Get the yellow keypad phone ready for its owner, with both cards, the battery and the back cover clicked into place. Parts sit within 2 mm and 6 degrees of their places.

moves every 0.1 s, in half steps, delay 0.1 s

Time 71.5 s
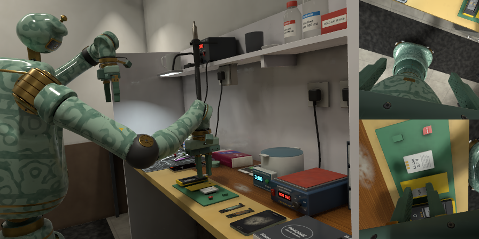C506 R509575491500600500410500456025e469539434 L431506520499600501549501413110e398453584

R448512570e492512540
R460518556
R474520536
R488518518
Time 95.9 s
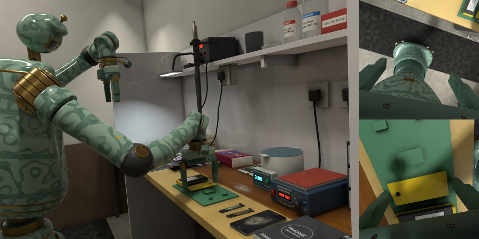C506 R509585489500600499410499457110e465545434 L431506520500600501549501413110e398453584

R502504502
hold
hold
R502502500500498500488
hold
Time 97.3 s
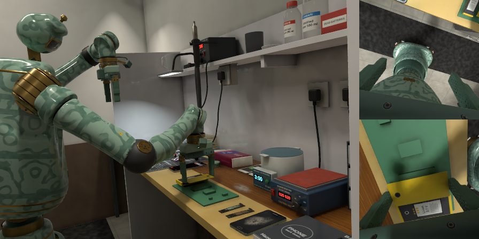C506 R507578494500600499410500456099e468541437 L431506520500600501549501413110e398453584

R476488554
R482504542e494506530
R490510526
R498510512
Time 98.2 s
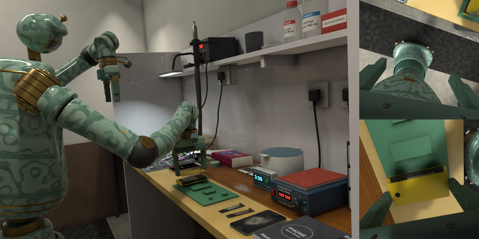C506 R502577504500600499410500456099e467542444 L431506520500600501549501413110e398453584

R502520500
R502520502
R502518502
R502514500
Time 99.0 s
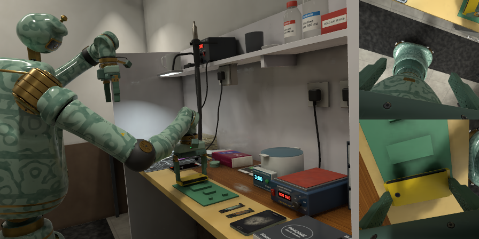C506 R502582504500600499410500456099e465544444 L431506520500600501549501413110e398453584

R502502502500500500505
hold
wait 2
R502500500
R502498500
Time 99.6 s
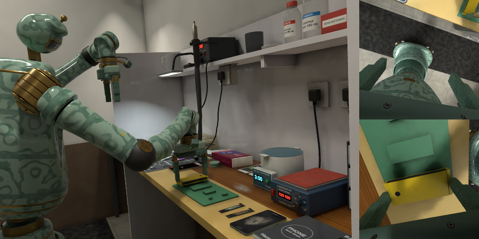C506 R502582504500600499410500456104e466544444 L431506520500600501549501413110e398453584

R502498500
R502498502
hold
hold
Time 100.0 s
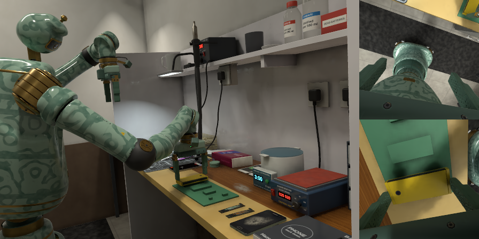C506 R502581504500600499410500456104e466543444 L431506520500600501549501413110e398453584

R502502500500500500460
R502502500500500500460
R502502500500500500463
hold
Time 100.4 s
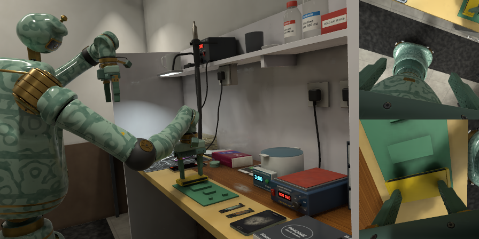C506 R502581503500600499410500456050e466543444 L431506520500600501549501413110e398453584

R502504502
R502506502
R502510500
R502514500
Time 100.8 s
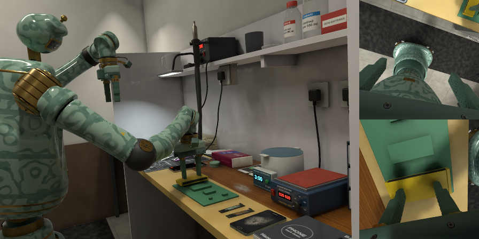C506 R502581504500600499410500456050e466543444 L431506520500600501549501413110e398453584

R500514502
R500520500
R500524500
R500530500
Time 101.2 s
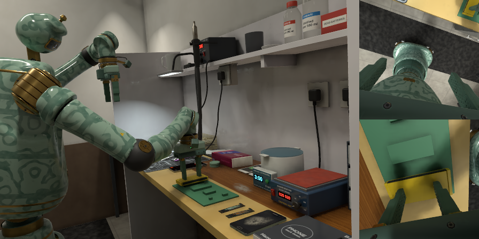C506 R502582503501600499410501456050e465544444 L431506520500600501549501413110e398453584

R500534500
L506502502
R502530500
R500516500
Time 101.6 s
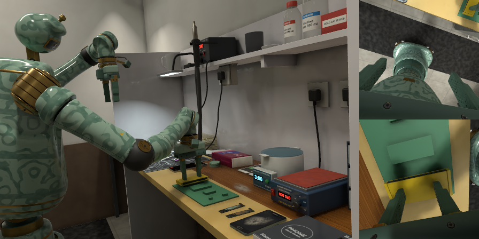C506 R502582503501600499410500456050e465544445 L430506520500600501549501413110e398453584

R500500500
R500488502
R500478502500500500540
R502476500500500500540e504492498
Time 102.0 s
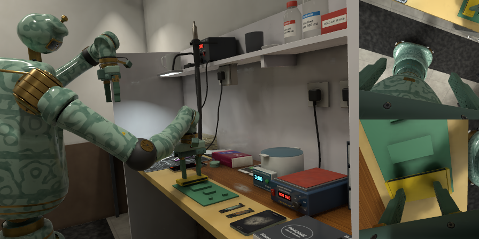C506 R502579503500600499410500456067e467542444 L431506520500600501549501413110e398453584

R504480502500500500540
R502490502500500500520
hold
hold
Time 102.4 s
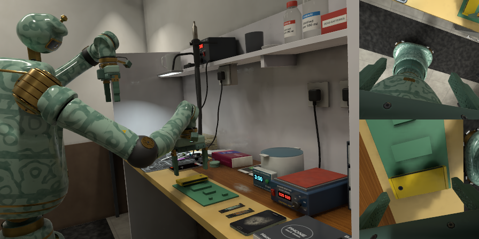C506 R502576503501600499410500456110e467541444 L431506520500600501549501413110e398453584

hold
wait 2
R502482502e514482490
R502460502e528462484
R502444502e536448482
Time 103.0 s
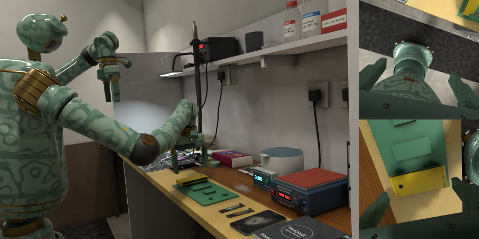C506 R502573504501600499410500456110e469540443 L431506520500600501549501413110e398453584

R500434502e538436480
R502440500e532440484
R502454500
R502476500
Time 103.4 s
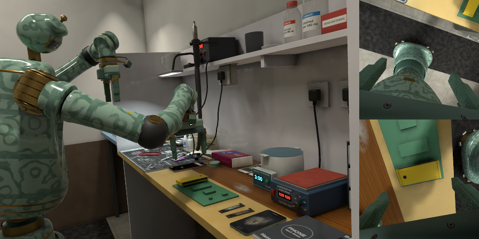C506 R502559503501600499410500456110e477526440 L431506520500600501549501413110e398453584

hold
R502502502
hold
hold
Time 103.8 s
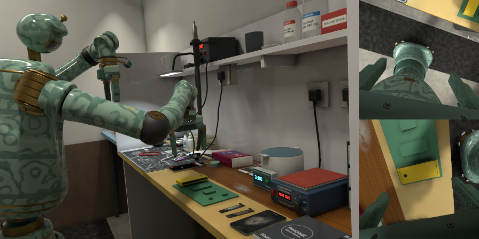C506 R502558503501600499410500456110e477525440 L431506520500600501549501413110e398453584

hold
hold
hold
hold
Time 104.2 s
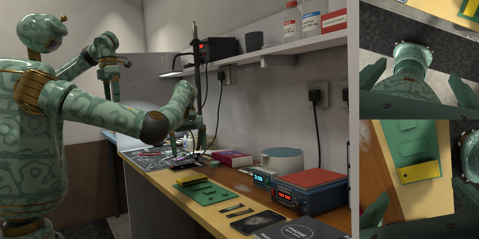C506 R502558503501600499410500456110e477525440 L431506520500600501549501413110e398453584

hold
hold
hold
hold
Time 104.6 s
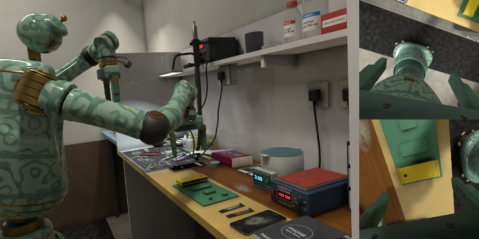C506 R502558503501600499410500456110e477525440 L431506520500600501549501413110e398453584

done
